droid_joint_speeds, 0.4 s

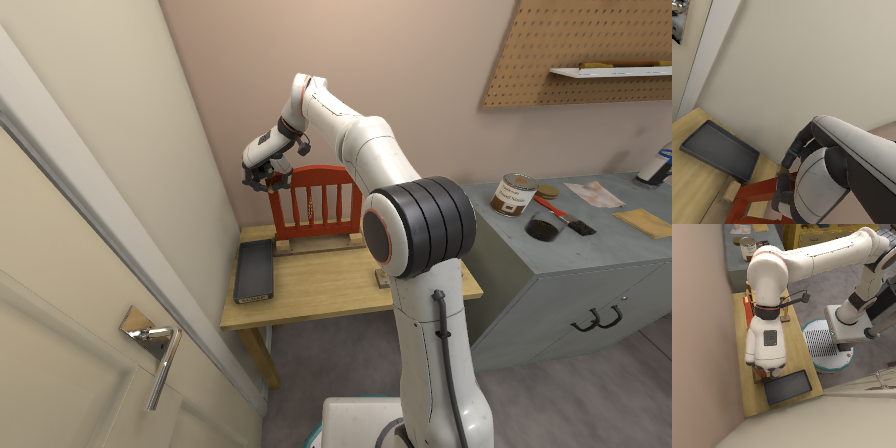R joints -21 25 65 9 84 -106, 637 350 278, 19 1 -98, -6 100 -1, 1, tips 23 51 154, 26 82 157, 9 64 89, -14 61 80, -31 59 72. Torso joints 366. Base. Head 0 41. Camera 27 158 680, 75 0 -66, 0 -100 0

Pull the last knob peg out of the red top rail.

[-0.01, -0.07, 0.11, 0.02, -0.05, 0.00, 1.00, 0.000, 0.000, 0.000, 0.000, 0.000, 0.000, 0.000, 0.000, 0.000, 0.000, 0.000, 0.000, 0.000, 0.000, 0.000, 0.000, 0.000, 0.000, 0.000, 0.00, 0.00]
